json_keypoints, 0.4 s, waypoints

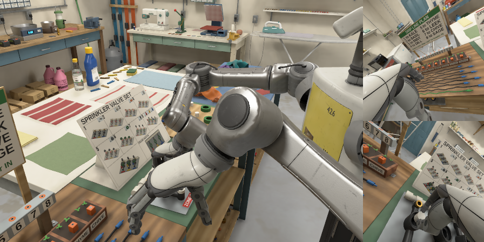R 589 -105 929, -1 0 -100, 83 -56 0, 9, tips 16 32 134, 17 67 136, 7 48 68, -11 46 60. L 560 335 1179, 0 0 -100, -100 0 0, 104, tips 9 10 133, 25 -112 135, 7 -113 135, -11 -113 131. Base. Camera 560 716 1567, -4 -89 -46, -100 4 1
{"right": {"points": [589.8, -104.3, 1048.7, 577.1, -96.6, 928.8, 601.2, -112.7, 928.7], "thumb": [15.6, 32.5, 134.0], "index": [17.0, 66.7, 135.5], "middle": [7.1, 48.5, 67.6], "ring": [-10.8, 46.3, 59.9]}, "left": {"points": [560.0, 335.4, 1298.6, 497.9, 335.3, 1178.7, 621.6, 335.3, 1178.5], "thumb": [8.8, 9.9, 133.1], "index": [24.9, -112.5, 134.8], "middle": [6.5, -112.6, 135.3], "ring": [-11.3, -113.2, 131.3]}, "base": [0.0, 0.0, 0.000]}

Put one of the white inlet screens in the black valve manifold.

{"right": {"points": [589.1, -105.5, 1038.9, 580.1, -100.2, 918.9, 596.7, -111.4, 918.9], "thumb": [16.6, 45.5, 130.0], "index": [18.6, 54.5, 132.0], "middle": [7.1, 48.3, 67.6], "ring": [-10.8, 45.8, 60.7]}, "left": {"points": [560.0, 335.0, 1298.5, 498.0, 335.1, 1178.6, 621.7, 335.1, 1178.5]}}
